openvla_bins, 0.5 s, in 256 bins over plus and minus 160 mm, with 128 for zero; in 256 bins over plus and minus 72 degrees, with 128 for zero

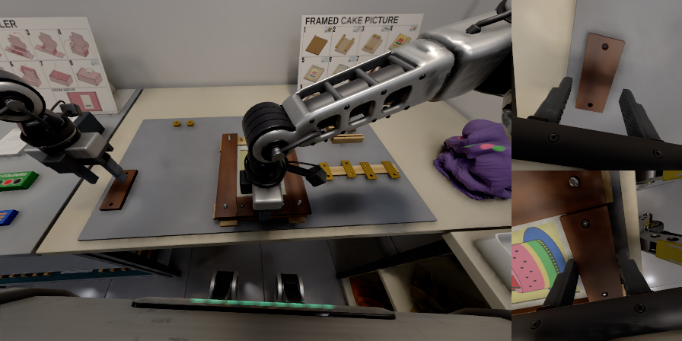R 16 77 389, 0 60 80, 6 80 -60, 47. L -362 17 415, 0 60 80, 100 -4 3, 60. Base. Head 2 53. Camera 407, 0 -60 -80

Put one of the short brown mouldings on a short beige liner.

128 129 130 128 128 128 86 128 132 133 128 128 128 140 128 128 128 128 128
